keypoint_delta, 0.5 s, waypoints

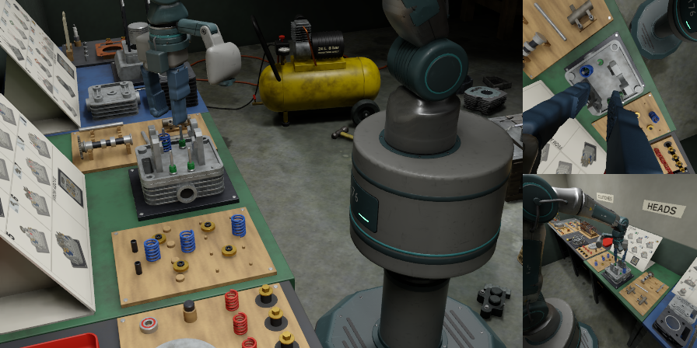R -173 484 1038, 0 100 0, 84 0 -54, 32. Base. Camera 635, -2 51 86, 100 4 0

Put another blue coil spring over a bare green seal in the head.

R613557341497500495502500505 B500500500
